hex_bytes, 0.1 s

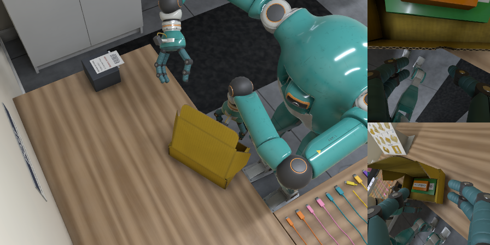R -10 954 786, 7 64 -77, -81 49 33, 65, tips 0 -42 145, 12 40 147, -12 40 147. L 187 1146 714, -2 100 1, -81 -2 58, 65, tips 0 42 146, 12 -40 146, -12 -40 147. Base. Camera 1199, 2 84 54, 100 -2 0

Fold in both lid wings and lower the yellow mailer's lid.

8008008008008008007CB8008008008008008008008008008427B77FD81F80D7E97AE800800800800800800800800800800800800
